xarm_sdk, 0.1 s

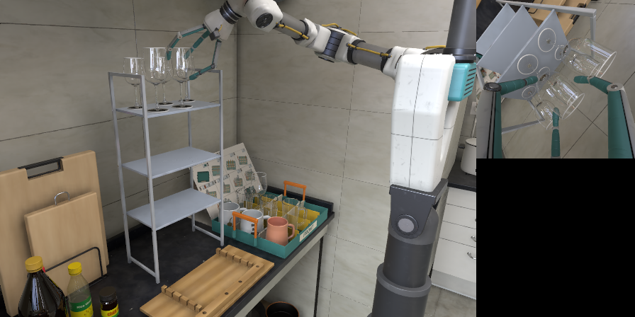R 697 66 694, 75 17 -64, 63 14 77, 89, tips 0 -51 199, 44 26 199, -44 26 199. Base. Camera -143 823 746, 60 -74 -31, -77 -63 1
arm.set_servo_cartesian([697.5, 65.9, 693.5, 130.0, -0.2, 102.5])
arm.set_gripper_position(431)
arm.move_thumb(0.0, -50.5, 199.4)
arm.move_index(43.9, 25.9, 199.4)
arm.move_middle(-43.9, 25.6, 199.2)
base.move(0.0, 0.0, 0.0)

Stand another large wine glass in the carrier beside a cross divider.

arm.set_servo_cartesian([697.3, 65.9, 693.3, 130.0, -0.2, 102.5])
arm.set_gripper_position(384)
arm.move_thumb(0.0, -45.3, 199.4)
arm.move_index(39.7, 22.7, 199.4)
arm.move_middle(-39.7, 22.5, 199.2)
base.move(-0.1, 0.0, 0.0)
